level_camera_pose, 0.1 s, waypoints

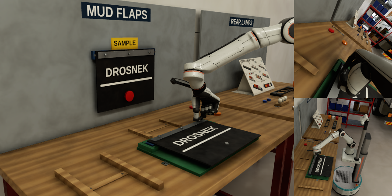R 266 416 1260, -1 100 1, 64 0 77, 0, tips 24 51 155, 26 79 157, 9 63 93, -14 58 84, -30 58 75. Base. Camera 460, 0 23 97, 100 -1 0
R567604565499600501564500577000t500500500i500500500m500500500r500500500l500500500 B500500500

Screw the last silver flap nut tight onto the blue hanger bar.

R566605564499600501598500519000t501511495i502489494m500501496r500502497l500501497 B499500500
